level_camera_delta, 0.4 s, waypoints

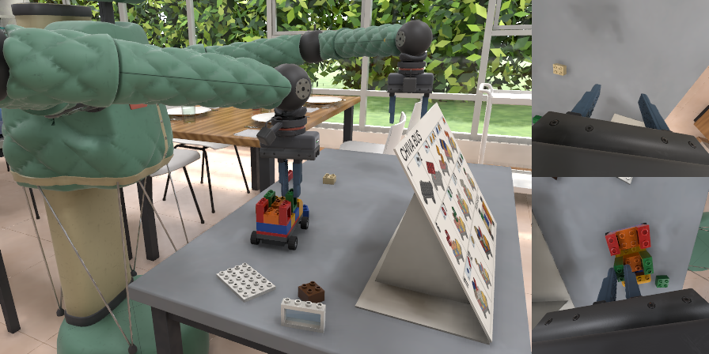R 44 305 804, 2 100 0, -94 2 34, 14. L 377 228 1123, 0 100 0, 94 0 -34, 67. Base. Camera 1154, -1 32 95, 100 2 0

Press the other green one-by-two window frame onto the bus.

R502504501499500503493 L500500500 B500500500
